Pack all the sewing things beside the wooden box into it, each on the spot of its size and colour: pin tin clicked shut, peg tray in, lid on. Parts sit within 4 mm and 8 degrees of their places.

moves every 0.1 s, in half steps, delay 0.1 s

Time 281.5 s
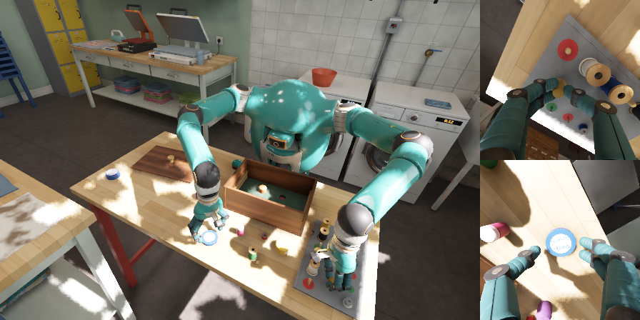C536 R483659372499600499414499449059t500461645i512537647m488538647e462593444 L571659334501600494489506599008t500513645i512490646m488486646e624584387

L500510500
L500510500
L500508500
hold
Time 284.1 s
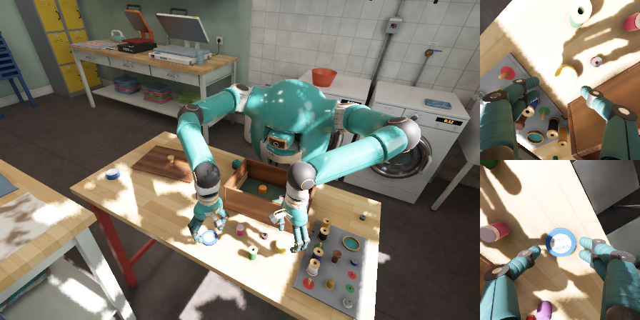C536 R483659372499600499414499449059t500461645i512537647m488538647e462593444 L544650362501600497458503591063t500541645i512461646m488460646e611575388

L496518504
L500514500
hold
hold
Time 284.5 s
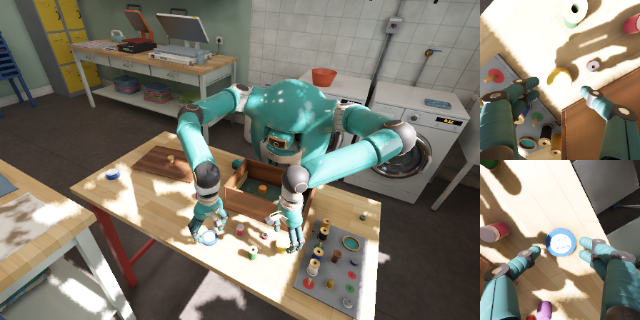C536 R483659372499600499414499449059t500461645i512537647m488538647e462593444 L542654364501600498456503590063t500541645i512461646m488460646e610577387

hold
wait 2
R500512500 L500510500t500495500i500505500m500505500
R498520498 L500520500
R498522498 L500524500t500495500i500505500m500505500
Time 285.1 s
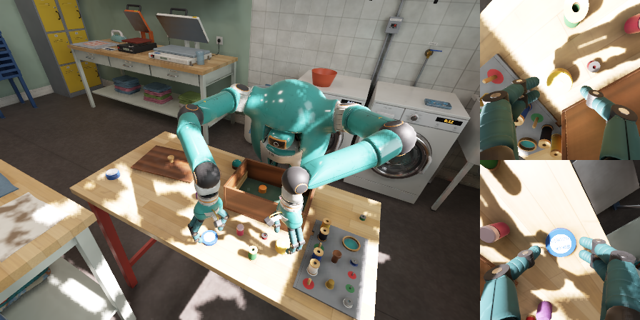C536 R483660372499600499414499449059t500461645i512537647m488538647e462594444 L542655364501600498456503590062t500540645i512461646m488461646e610577387

R500518500 L500518498i500502500m500502500
R502514502 L500514500t500494499i500505499m500505499e498500500
R500510500 L500510500t500498500i500501500m500501500
Lt500501500
